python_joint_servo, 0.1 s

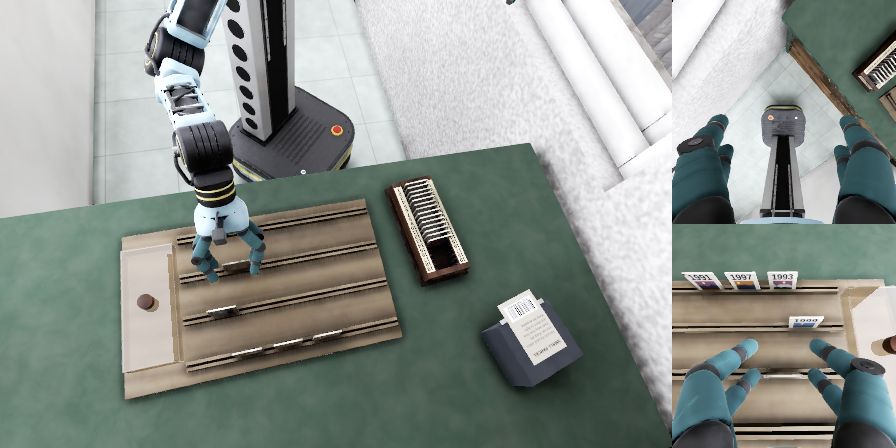R joints -19 35 50 105 32 -80 103, 349 -665 86, 41 -41 -82, -70 -71 0, 53, tips 19 -35 131, 19 34 131, -19 35 131, -19 -35 131. L joints 120 6 -99 64 -61 98 -32, 494 -4 335, 0 0 -100, 0 -100 0, 112, tips 19 66 131, 19 -66 131, -19 -66 131, -19 66 131. Torso joints 678. Base. Camera 556 -771 759, -14 38 -92, 84 54 10
right.servo_j([-0.327, 0.618, 0.881, 1.826, 0.564, -1.394, 1.800])
right.gripper.move(0.053)
right.move_thumb(0.019, -0.035, 0.131)
right.move_index(0.019, 0.034, 0.131)
right.move_middle(-0.019, 0.035, 0.131)
right.move_ring(-0.019, -0.035, 0.131)
left.servo_j([2.093, 0.106, -1.736, 1.121, -1.058, 1.706, -0.564])
left.gripper.move(0.112)
left.move_thumb(0.019, 0.066, 0.131)
left.move_index(0.019, -0.066, 0.131)
left.move_middle(-0.019, -0.066, 0.131)
left.move_ring(-0.019, 0.066, 0.131)
torso.move(0.678)
base.move(0.000, 0.000, 0.000)

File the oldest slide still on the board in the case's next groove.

right.servo_j([-0.328, 0.613, 0.877, 1.826, 0.559, -1.388, 1.801])
right.move_index(0.019, 0.035, 0.131)
right.move_ring(-0.019, -0.036, 0.131)
